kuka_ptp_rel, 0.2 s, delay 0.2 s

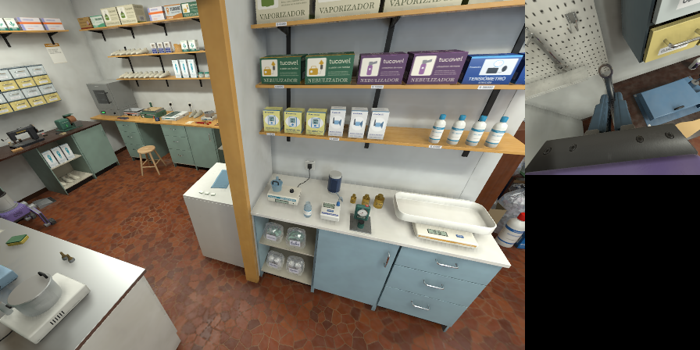R joints -58 4 -1 22 -48 23 -97, 467 336 674, 75 -15 -64, -18 -98 1, 12. Torso joints 226. Base. Camera -3744 854 1231, 31 -78 -54, -94 -33 -7

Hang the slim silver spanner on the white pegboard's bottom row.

GRIP(0.0)
SET_base({forward 0.6, left 3.8, turn_left 0.02})
